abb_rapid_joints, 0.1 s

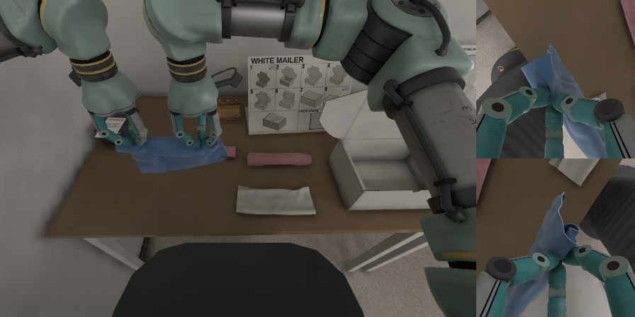R joints 105 1 -87 90 143 -114 -53, 432 83 299, 0 0 -100, -100 0 0, 5, tips 0 -5 145, 11 8 147, -10 8 147. L joints 104 48 -86 114 -119 124 24, 433 232 300, 0 1 -100, 100 -1 0, 4, tips 0 5 145, 10 -8 147, -10 -8 147. Torso joints 394. Base. Head 0 50. Camera 104 2 624, 64 0 -77, 0 -100 0
T_ROB_R: MoveAbsJ [105.3,1.3,-87.4,89.5,142.7,-113.7,-53.5], vmax, fine, tool0;
T_ROB_R: g_MoveTo 5.2;
T_ROB_R: Set_thumb [0.0,-5.3,144.6];
T_ROB_R: Set_index [11.0,8.1,147.4];
T_ROB_R: Set_middle [-10.2,8.0,147.4];
T_ROB_L: MoveAbsJ [104.1,48.4,-85.5,114.4,-118.8,124.4,23.6], vmax, fine, tool0;
T_ROB_L: g_MoveTo 4.3;
T_ROB_L: Set_thumb [0.0,4.5,144.5];
T_ROB_L: Set_index [10.2,-8.0,146.8];
T_ROB_L: Set_middle [-10.5,-7.8,147.1];
Set_torso [393.8];
Set_base [0.0,0.0,0.0];
Set_head [0.1,50.0];

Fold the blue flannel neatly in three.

T_ROB_R: MoveAbsJ [105.4,0.8,-87.5,89.1,142.7,-113.7,-53.4], vmax, fine, tool0;
T_ROB_R: g_MoveTo 0.0;
T_ROB_R: Set_thumb [0.0,-0.5,143.0];
T_ROB_R: Set_index [9.9,5.4,146.3];
T_ROB_R: Set_middle [-9.6,5.4,146.3];
T_ROB_L: MoveAbsJ [104.1,49.0,-85.6,114.5,-118.8,124.3,23.3], vmax, fine, tool0;
T_ROB_L: g_MoveTo 0.0;
T_ROB_L: Set_thumb [0.0,1.6,142.9];
T_ROB_L: Set_index [10.2,-5.4,146.9];
T_ROB_L: Set_middle [-9.9,-5.4,146.2];
Set_base [0.1,-0.3,0.0];
